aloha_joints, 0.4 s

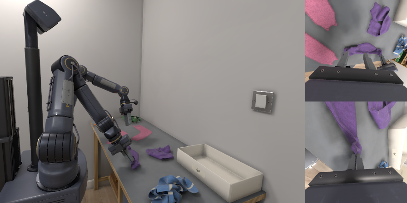R joints -82 51 -55 135 -53 8 21, 382 -106 805, 53 -22 -82, 76 -31 57, 3. L joints 28 23 33 97 -9 60 11, 464 184 911, 4 -42 -91, 8 -90 42, 46. Torso joints 410. Base. Camera 94 -906 1231, 44 89 -14, 90 -44 4
[0.489, 0.408, 0.577, 1.701, -0.154, 1.051, 0.196, 0.42, -1.436, 0.887, -0.962, 2.356, -0.931, 0.140, 0.372, 0.02, 0.410, 0.000, 0.000, 0.000]

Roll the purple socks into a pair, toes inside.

[0.489, 0.408, 0.576, 1.701, -0.155, 1.051, 0.196, 0.42, -1.428, 0.858, -0.889, 2.389, -0.830, 0.227, 0.430, 0.00, 0.410, 0.000, 0.000, 0.000]
